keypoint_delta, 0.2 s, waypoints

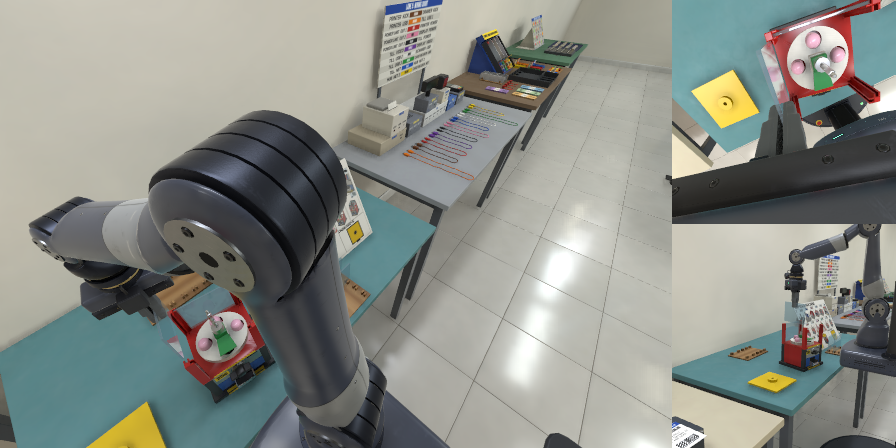R -338 477 250, 0 100 0, 81 0 59, 3. Base. Camera 1560, 0 70 72, 100 0 0

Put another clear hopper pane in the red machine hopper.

R500535500504500503496500497 B499501500
